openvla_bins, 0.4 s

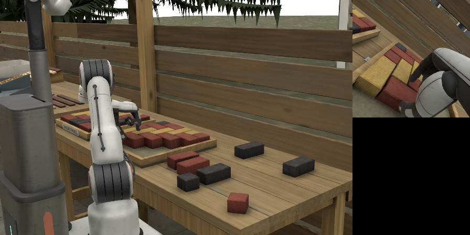R -208 63 2016, 26 88 41, 73 -45 51, 35, tips 21 29 177, 21 108 178, 9 62 105, -14 57 93, -30 55 84. Base. Camera 630, -3 -97 -25

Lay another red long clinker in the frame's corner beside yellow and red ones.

158 112 90 99 124 164 70 128 125 128 128 128 128 128 128 128 128 128 128 128 128 128 128 128 128
